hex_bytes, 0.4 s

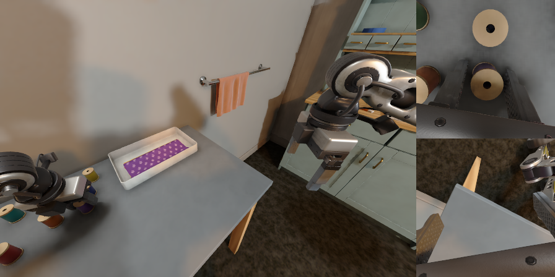R 233 261 238, 0 100 0, -9 0 -100, 108. L -365 394 211, -7 96 27, 96 0 28, 43. Base. Camera 423, 0 60 80, 100 0 0

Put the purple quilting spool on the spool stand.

8008008008008008000517F67FE81F8008008009C6800800800
